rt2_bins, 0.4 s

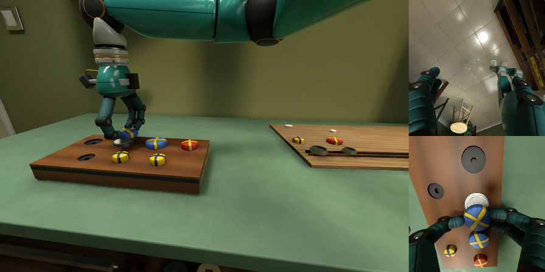R 566 -155 61, 0 -1 -100, 66 -75 0, 39, tips 0 -28 130, 12 28 131, -12 28 131. L 272 425 312, -1 1 -100, 12 -99 -1, 126, tips 0 75 145, 12 -74 147, -12 -74 147. Base. Head -40 21. Camera 170 -60 196, 72 -60 -36, -64 -77 0

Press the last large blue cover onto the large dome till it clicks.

0 135 135 118 128 128 128 205 128 128 128 128 128 128 128 128 128 128 128 128 128 128 128 0 128 128 128 128 128 128 128 128 128 128 128 128 128 128
